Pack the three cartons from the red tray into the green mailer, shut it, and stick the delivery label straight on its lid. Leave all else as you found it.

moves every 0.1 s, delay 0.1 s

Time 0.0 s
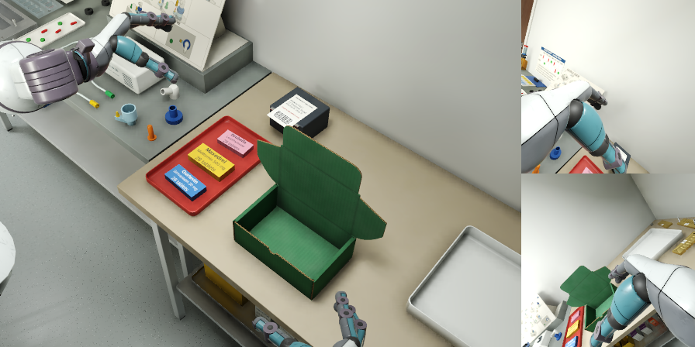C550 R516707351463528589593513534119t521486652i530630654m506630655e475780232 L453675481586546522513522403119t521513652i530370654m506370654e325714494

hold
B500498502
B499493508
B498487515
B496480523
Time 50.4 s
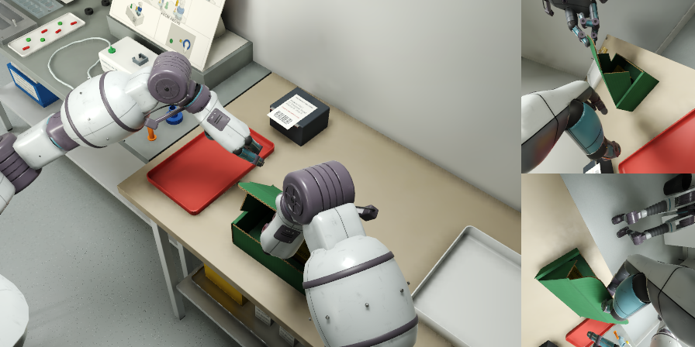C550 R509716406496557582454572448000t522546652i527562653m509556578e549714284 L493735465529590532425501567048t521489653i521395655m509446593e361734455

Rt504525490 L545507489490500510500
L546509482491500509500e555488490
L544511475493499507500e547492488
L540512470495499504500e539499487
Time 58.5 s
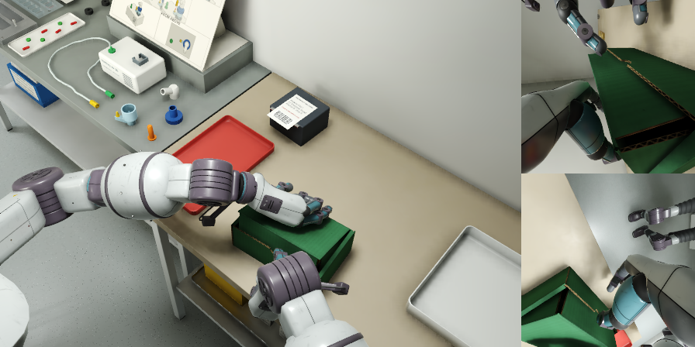C550 R505749394499547588464582456031t521520654i522590655m509554593e547730260 L525744436550557565421500561057t521495653i521389655m509446592e376752446

R528489481500499501500t500505499 L484482473492499506500e508485505
R529489481 L479484471491500507500
R528489481 L478484469491500507500
R527489484 L480489471493500505500
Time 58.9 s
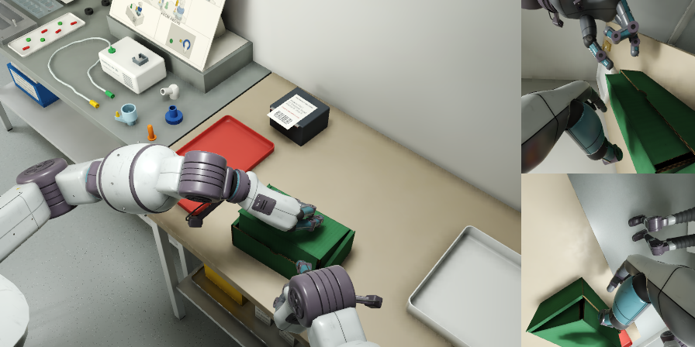C550 R517744386498547588463582456026t522525653i522590655m509554593e547725248 L518737424543569558420500560058t522495653i521389655m509446593e380746448

R525491488499501502500t500499500i500499500 L483496476495500504500
R522492494497502505500t500503500i500496500e500493496 L487506483
R521493500495502506500t500504500i500495500e503492505 L492514489498500501500
R519493505494502508500i500495500e504496514 L495518494
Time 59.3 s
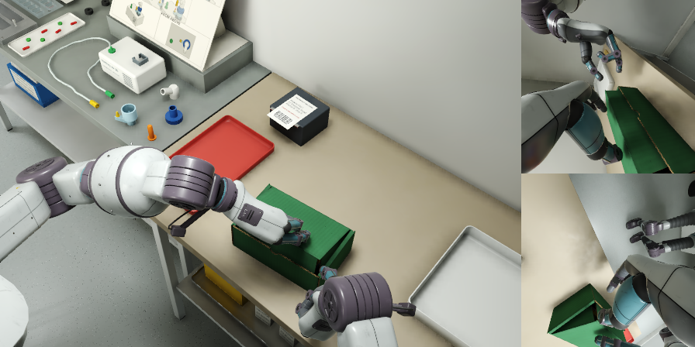C550 R527740381497549587459579454024t522526653i522588655m509554593e546722242 L511737415540574554420500560058t522495653i521389655m509446593e381745448

R518494509493503510500t500504500i501495500 L496519495
R517494514493504512500t500504500i501495500 L498517497
R516496517492504514500i501495500 L498516498i500500499
R515497519491504514500t499504500i500495500 L499514499t502500500
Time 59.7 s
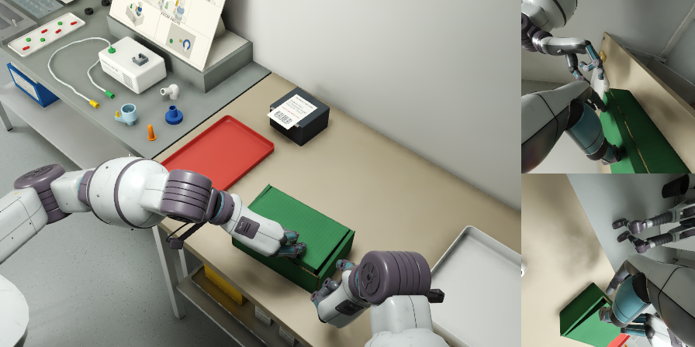C550 R535738385492557582444566449016t522531653i523582655m509554593e548721250 L509744413540574554420500560058t520495653i521389655m509446593e378750447

R514497520490504514500t499504500i500495500 L499512499t503500500
R513497521491504514500t500504500i500495500 L499507499
R512496521491504514500t500504500i500495500e501497535 L500503500
R512496520491504514500t500504500i500495500 L502490502t504500500
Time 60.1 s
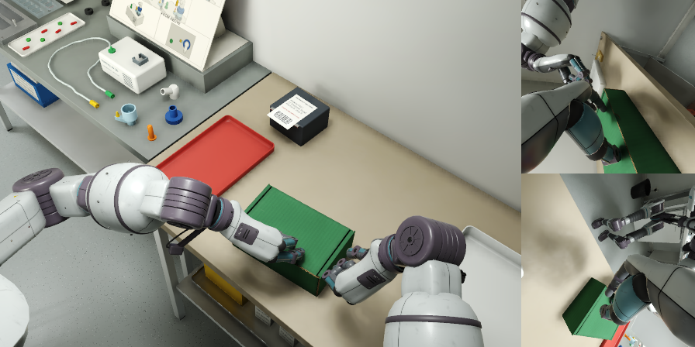C550 R540737394483565574429544444009t521536653i524575655m509554593e549722266 L509748412540574554420500560058t520495653i521389654m509446593e376752446

R513497520491505513500t500504500i501495500 L504476506499499499500t504500500
R514498520491505513500t500504500i501495500 L505470513495496497500t501500500
R513497520491504514500t500504500i501495500 L504474520489492494500t498500500
R513497521491504514500t500504500i501495500 L503481527485489490500
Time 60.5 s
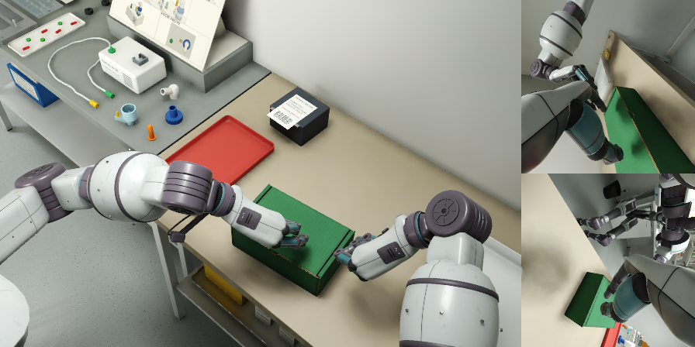C550 R546735402473571565419520445001t521541653i525569655m509554593e549721282 L511738416540576552417505556058t523495653i521389654m509446593e379749447

R513498521491505513500t500504500i500496500e494494536 L502486531482486488500t498499500i500503500
R509499514494504509500t500504500e496494524 L503488532481485487500t499495500i500506500
R504500505t500504500 L503490532481484487500t500492500i500509500
Rt500505500 L503491532481484487500t500490500i500510500
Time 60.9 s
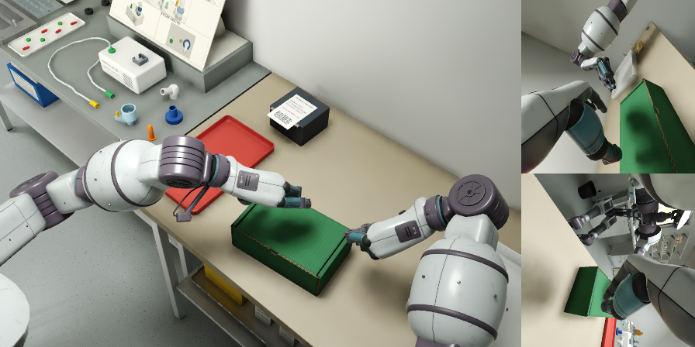C550 R550735409463572559415499448000t522545653i525565655m509554593e546719297 L512732429543582538411532533053t521493653i521393654m509446593e375755445

Rt500505500 L504492533480484486500t500489500i500511500
R500500500500500500500t500505500 L503494536481484486500t500489500i501511501
Rt500503499i501495499m500500499 L502497540482485487500t500490500i501511501
Ri501496499m500500498 L500499543483486488500t500491500i501509500e496518489
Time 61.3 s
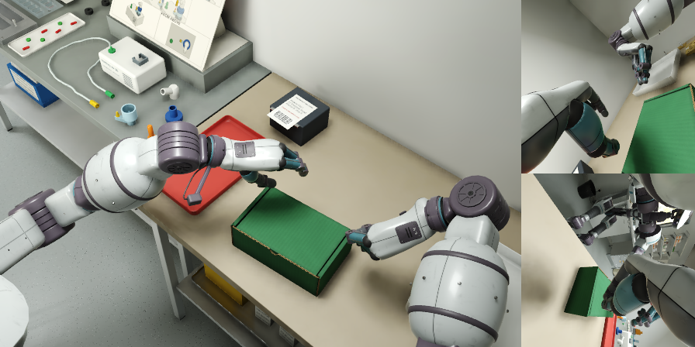C550 R550735408464572559415500448000t521549654i525566656m509554593e546719297 L514729443552582525415553499033t521479653i522406655m509446593e372764440

L498502547484486490500t500492500i500505500
Rt500504499i500496499m500500497 L495504552485487490500t500501500i500503500
Rm500500497 L494505555486488490500t501494498i502511498m500500498
Rm500500497 L494507556486488490500t500499500i500501500m499500500
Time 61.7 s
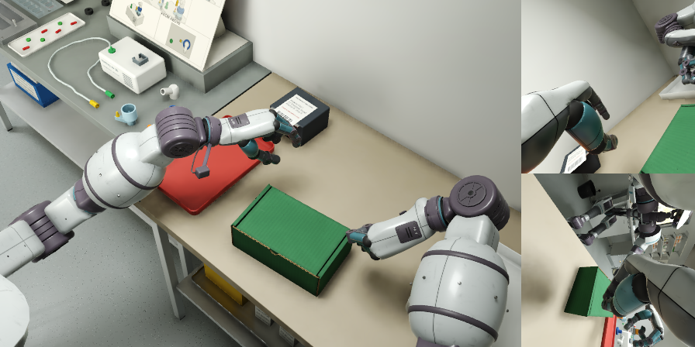C550 R550735408464572559415500448000t521548653i525565655m509554589e546719297 L513730466561578514429561466022t521473653i523416655m509446592e371772435

Rt500503499 L494507557486487490500t500498500i500502500
L494508557486487491500t500492499i500505499m500500498
L494508556486488491500t500499500i500497500m500500501
L494507556486488490500m500500501
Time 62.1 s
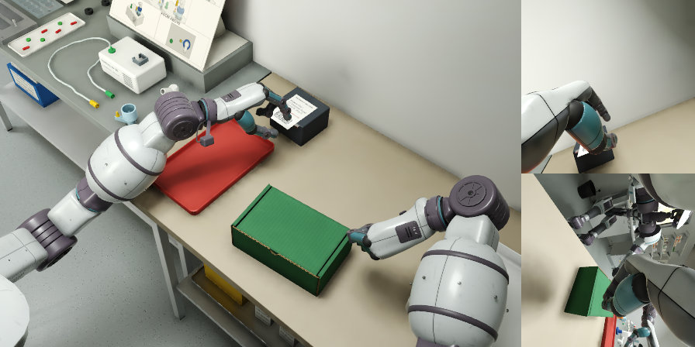C550 R550735408464572559415500448000t521548653i525565655m509554587e546719297 L511732487568573509443560444014t522467652i523420654m508446591e372775432

Ri501497499 L494507556487487491500i499494501
L496505539491491493500
Rm500500499 L499502516
L500500502500498500500
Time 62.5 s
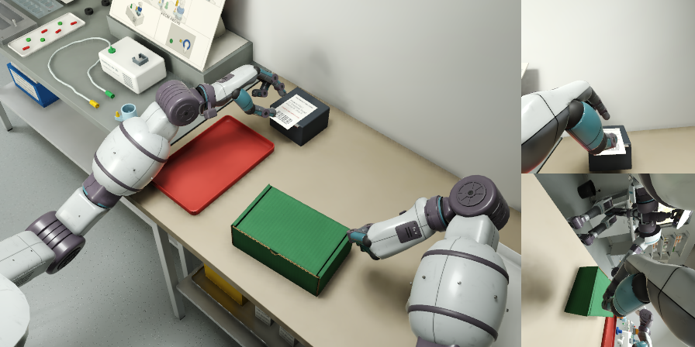C550 R550735408464572559415500448000t521549653i525565655m509554587e546719297 L510734507575566506458554427019t521469653i523414655m508446593e377775431

Rt500503499m500500499 L500499499
Rm500500499
Le509504493
Le521510484
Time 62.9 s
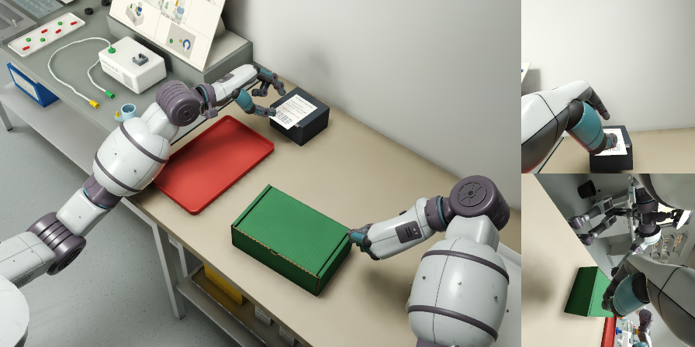C550 R550735408464572559415500448000t521549653i525565655m509554586e546719297 L510734507575566507459554427019t521469653i523414655m508446593e379776429

Le530513478
Le533512477
Rt500502499 Le533509476
L500501500e534506476
